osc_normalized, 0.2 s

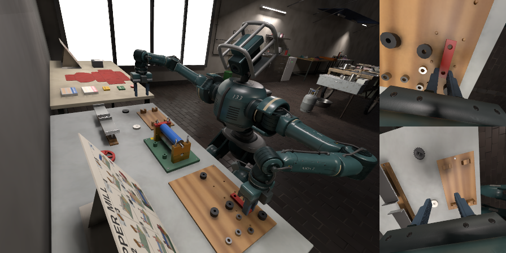R 426 -380 160, 0 -1 -100, -100 1 0, 55. L 358 407 15, 0 0 -100, -100 1 0, 19. Base. Camera 790 593 522, -53 -70 -48, -82 56 11

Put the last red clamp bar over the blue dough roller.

[0.000, 0.000, 0.000, 0.000, 0.000, 0.000, -0.01, 0.000, -0.005, 0.034, 0.000, 0.000, 0.000, 1.00, 0.000, 0.000, 0.000]
